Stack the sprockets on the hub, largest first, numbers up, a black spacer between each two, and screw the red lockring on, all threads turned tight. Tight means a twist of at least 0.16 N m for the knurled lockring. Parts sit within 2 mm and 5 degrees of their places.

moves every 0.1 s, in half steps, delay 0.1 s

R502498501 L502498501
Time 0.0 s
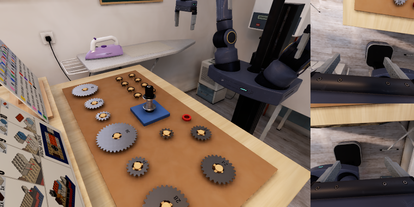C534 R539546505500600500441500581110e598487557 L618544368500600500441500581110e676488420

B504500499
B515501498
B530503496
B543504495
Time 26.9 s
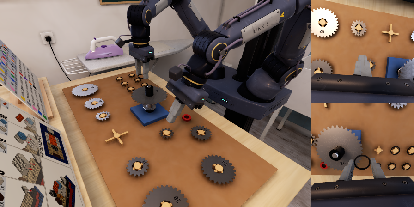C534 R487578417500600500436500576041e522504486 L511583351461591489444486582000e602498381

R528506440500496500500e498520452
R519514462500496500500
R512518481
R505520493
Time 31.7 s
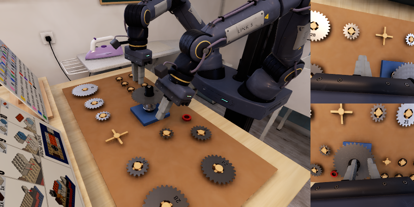C534 R480579404495600493435502576019e519509478 L500583355461591489444486582000e593501383

R409554513481508514500e462536519 L413500545
R409554513482508512500 L415502546
R407554512483508510500 L416514544
R409554511482508512500 L418526543
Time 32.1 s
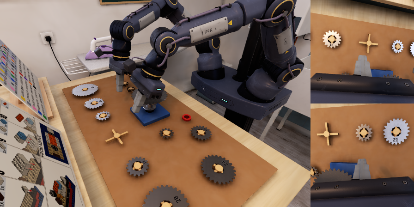C534 R459591407486597481439507579000e511517481 L481584365461592489444487582000e578510388

R414552511484508513500 L427544537
R421546509485508511500 L436558535
R441534507488506508500 L451570526
R465520506493504506500 L465568518
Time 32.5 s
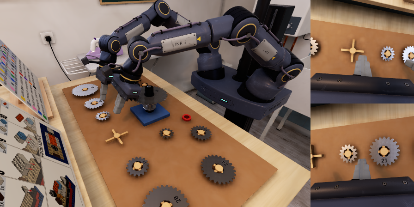C534 R440603409478593470444512582000e504527483 L463593373462592489444487582000e563526394

R487506501 L481550510
L491532505
R504498500 L497516501
hold
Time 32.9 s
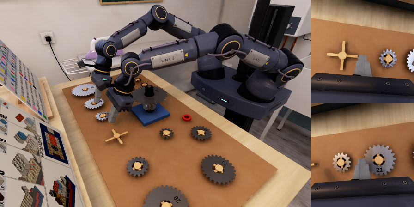C534 R434606409475591468445514582000e502530483 L457605376461592489444487582000e557537396

hold
hold
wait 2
R505498498 L504498500
hold
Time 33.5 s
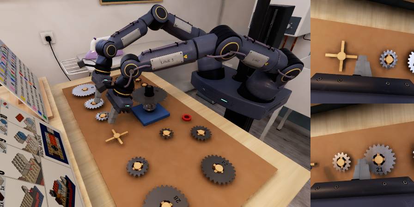C534 R435606410475591468445513582000e502530483 L457606376461591489444486582000e556537396

L504498500
hold
hold
B500497500
B500489500
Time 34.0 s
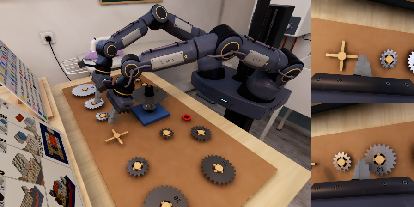C534 R435606409475591468445513582000e502530483 L457606376461591489444486582000e557537396

B500477500
R499500504498500499500 B500465500
B501455500
R500500504 B501447500
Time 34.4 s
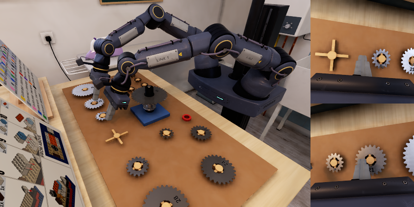C534 R430606417475591468445513582000e497530491 L452606383461591489444486582000e551537404

L502498501 B500441499
B500438499
B501436500
B501438500
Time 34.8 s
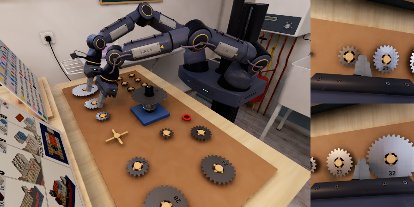C534 R415606438475591468445514582000e483530512 L438606404461591489445486582000e537537425

B500444499
B500448500
B501457500
B501468499
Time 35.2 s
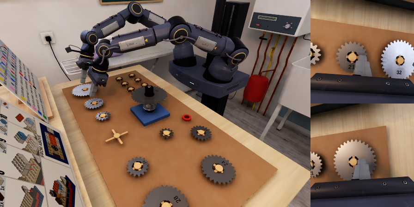C534 R401606459475591467445514582000e468530532 L423606426461591489444487582000e523537445

B500480499
hold
R504496500
hold
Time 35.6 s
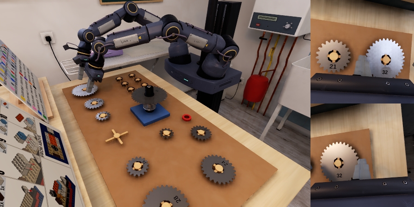C534 R395606467475591467445514582000e463530540 L418606434461591489445487582000e517537453

hold
hold
hold
hold
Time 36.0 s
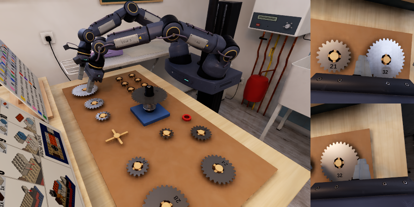C534 R395606467475591468445514582000e463530541 L418606434461591489445487582000e517537453

R503508499 L503508499
R502518501 L503518499
R500524500 L503526499
R500526500 L502528501
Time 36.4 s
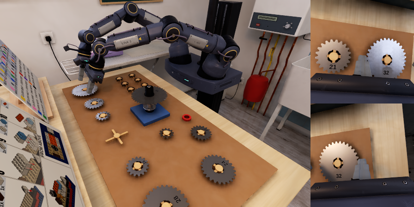C534 R395608467475591468445514582000e462531540 L418608433461591489445486582000e517538453

R502522501 L504524501499500502500
R504516501 L502516501
R506508496 L500506504
R509502488 L496500511
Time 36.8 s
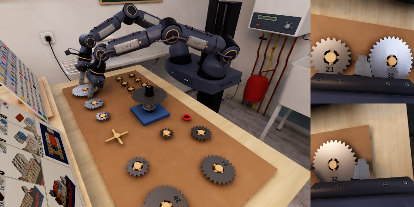C534 R395613467475591468445514582000e462534540 L418613433460591488445486582000e516540453

R512498486 L494498515
R512496486 L494498515
L497498514
R512496487498498499500
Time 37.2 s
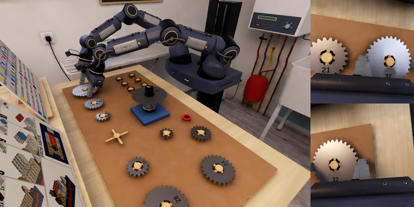C534 R396614466474591469445513583000e462534538 L416614435461591488444487582000e515542455

R512486487 L497488512
R514474486 L500476511
R527462487 L514462512503500503500
R544454487496496500500 L532452513503498503500
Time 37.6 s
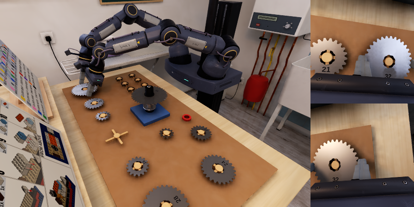C534 R396612465474591469445512583000e463532538 L416612435461591487444488582000e515541455

R564450487495494502500 L551448512500496504500
R577452486495492502500 L568450512500496504500
R586452485495492502500 L577452512500496504500
R586452485496492500500 L577452512500496504500
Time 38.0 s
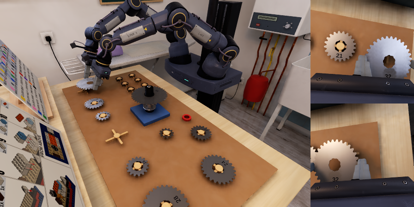C534 R406602465473590467443512581000e468521542 L427602435460590485442488581000e524522454

R586452485496492500500 L579452512500494504500
R588452486495492502500 L579450512500494506500
R590452486493492501500 L579450512500496506500
R590452486493492501500 L579450512500496504500
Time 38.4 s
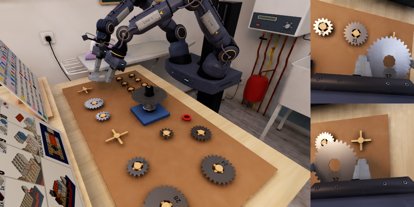C534 R423593465472589464439512578000e477508547 L445593436458589481439488578000e539504457

R588452486495492502500 L577452512500496504500
R585452487496492500500e537468521 L575454513500496504500
R578456488496492500500e530474521 L568458512500496504500
R569464489496494500500e527478517 L557462514500496504500
